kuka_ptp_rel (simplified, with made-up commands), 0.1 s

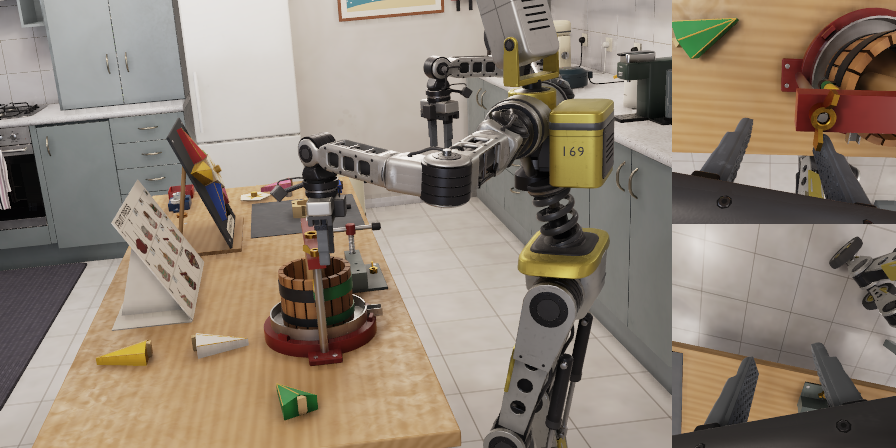R joints 118 71 -107 117 -78 95 -14, 370 -311 292, 0 0 -100, -85 53 0, 52. L joints 122 92 -116 110 -89 96 38, 338 451 241, 0 0 -100, 35 -94 0, 58. Torso joints 471. Base. Camera -412 1814 776, 45 -84 -29, -89 -45 -8

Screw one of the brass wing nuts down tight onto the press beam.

R: PTP_REL {A1 0.06, A2 -0.03, A3 0.04, A4 0.12, A5 0.03, A6 0.05, A7 0.15}
L: PTP_REL {A1 -0.79, A2 -2.29, A3 -0.20, A4 -1.43, A5 0.75, A6 -1.13, A7 0.51}
L: GRIP(43.6)
